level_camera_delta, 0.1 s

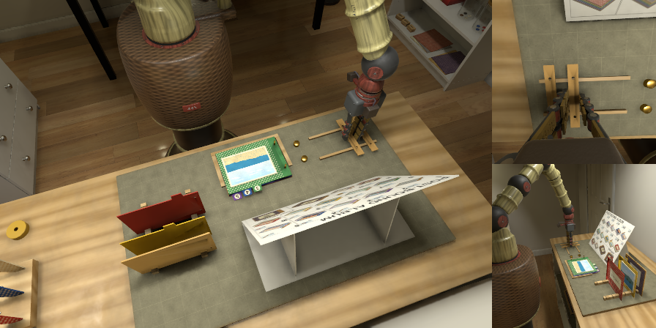R 298 792 586, 0 100 0, -95 0 -32, 21. Base. Camera 831, -3 85 52, 100 4 0

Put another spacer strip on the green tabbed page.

R487482495500500500479 B500500500
